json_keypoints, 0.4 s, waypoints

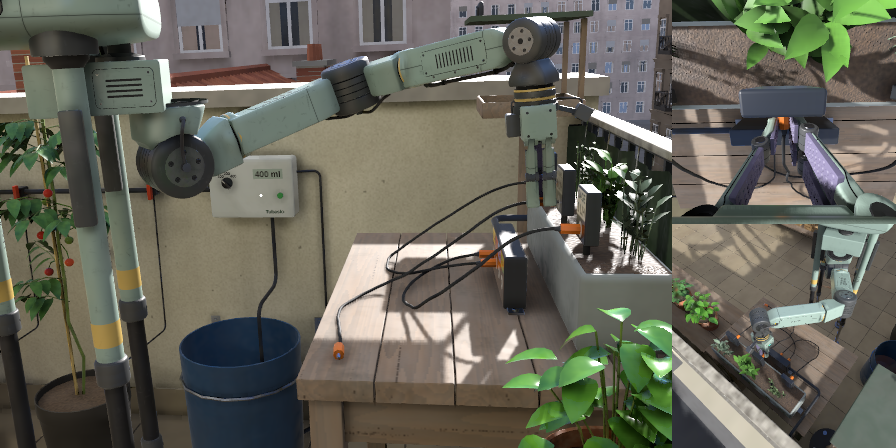R 813 -179 160, 8 -3 -100, -32 -95 0, 13. Base. Camera 315 -1188 401, 15 96 -25, 99 -17 -4
{"arm": {"points": [803.2, -175.6, 279.4, 818.1, -163.4, 159.8, 807.4, -194.6, 159.9]}, "base": [0.0, 0.0, 0.000]}

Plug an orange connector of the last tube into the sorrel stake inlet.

{"arm": {"points": [815.2, -179.0, 279.2, 833.7, -174.8, 160.2, 827.1, -194.1, 160.3]}, "base": [-0.2, 0.1, 0.000]}
